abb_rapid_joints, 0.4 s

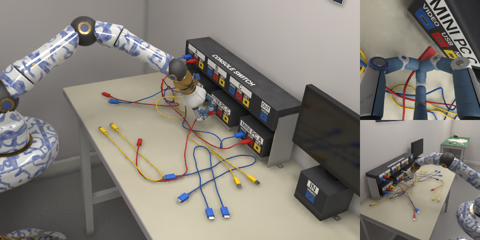R joints -12 55 -42 75 67 38 19, 755 -121 50, 56 -2 -83, 25 -95 19, 0, tips 0 -8 133, 6 3 130, -7 6 134. Torso joints 499. Base. Camera -52 -1284 909, 43 73 -53, 88 -47 7
MoveAbsJ [-11.8,54.8,-42.4,74.7,66.8,38.5,19.2], vmax, fine, tool0;
g_MoveTo 0.3;
Set_thumb [0.0,-8.4,133.3];
Set_index [5.7,3.3,130.2];
Set_middle [-7.2,6.1,133.7];
Set_torso [499.1];
Set_base [0.0,0.0,0.0];

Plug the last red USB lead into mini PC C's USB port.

MoveAbsJ [-11.1,56.7,-42.5,71.4,66.2,39.3,21.2], vmax, fine, tool0;
g_MoveTo 0.0;
Set_thumb [0.0,2.0,125.8];
Set_index [-4.1,-1.9,122.6];
Set_middle [6.7,-4.3,121.2];
